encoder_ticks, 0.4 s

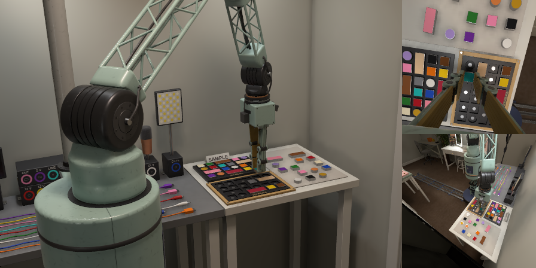R joints -36 52 104 0 22 36, 661 452 61, 2 1 -100, 0 -100 -1, 27. Torso joints 226. Base. Camera -183 -1168 795, 34 88 -32, 93 -37 -4
1642,2645,3235,2043,2299,2458,27,226,0,0,2048

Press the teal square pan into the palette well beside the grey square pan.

1629,2619,3337,2055,2235,2465,18,226,0,0,2048
